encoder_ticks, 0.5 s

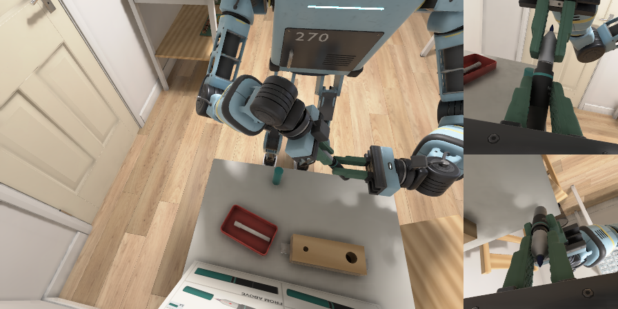R joints 71 14 -33 108 -111 96 162, 475 0 146, 1 67 -74, -99 13 10, 17. L joints 53 31 -35 99 -61 56 -74, 475 37 108, 0 -100 -3, -100 0 0, 22. Torso joints 398. Base. Camera 788 -142 614, -51 -15 -85, -18 98 -6
2852,2205,1671,3282,783,3144,3897,17,2655,2396,1646,3170,1356,2687,1201,22,398,0,0,2048

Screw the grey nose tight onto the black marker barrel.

2853,2205,1671,3279,784,3144,3894,32,2655,2395,1647,3170,1357,2688,1200,0,398,0,0,2048
